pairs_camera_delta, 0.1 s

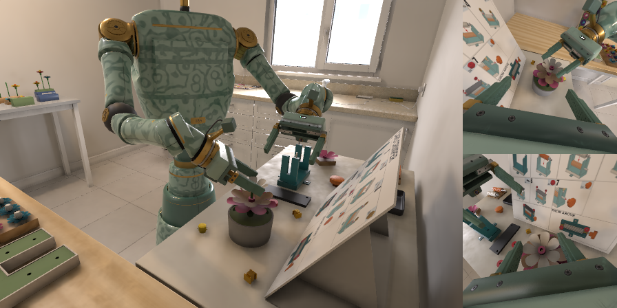R 54 64 598, 81 50 30, 10 38 -92, 70. L 147 -2 657, -47 76 -44, -84 -23 49, 110. Base. Camera 1281, 2 -93 -38

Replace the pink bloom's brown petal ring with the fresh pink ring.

R: position x=+0 y=-4 z=-1 grip=-1 | base forward=+0 left=+0 turn_left=+0.0
